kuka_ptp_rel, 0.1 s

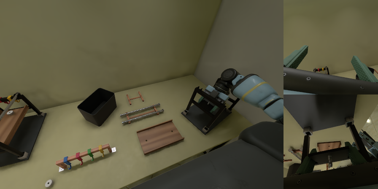R joints 53 64 -30 66 100 -100 -112, 424 -508 129, -13 55 -82, -97 -24 0, 70. L joints 92 111 -34 137 -108 37 27, 405 401 619, 99 -12 -7, -14 -92 -37, 110. Torso joints 457. Base. Head -20 44. Camera 160 -28 637, 68 -25 -70, -34 -94 0

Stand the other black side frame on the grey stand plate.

R: PTP_REL {A1 0.37, A2 -0.54, A3 -0.17, A4 -1.17, A5 0.00, A6 -0.49, A7 -0.58}
R: GRIP(59.6)
L: PTP_REL {A1 -0.03, A2 -0.05, A3 0.04, A4 0.00, A5 -0.04, A6 0.05, A7 0.02}
